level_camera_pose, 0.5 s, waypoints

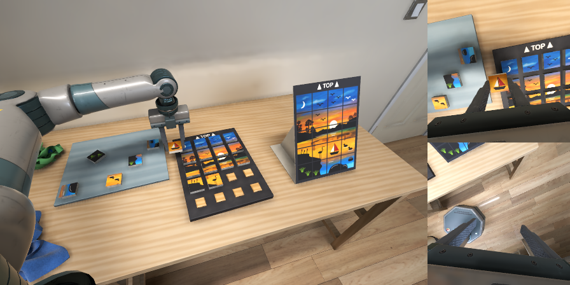R 538 337 100, 0 100 0, 96 0 -29, 128. L -150 539 537, -1 100 0, 97 1 25, 50. Base. Head 17 44. Camera 611, 0 70 72, 100 0 0
R635584275500600500596500471128 L462635384499600500597501525050 B500500500 E500500

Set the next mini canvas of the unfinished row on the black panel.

L505636362500600500596500527043
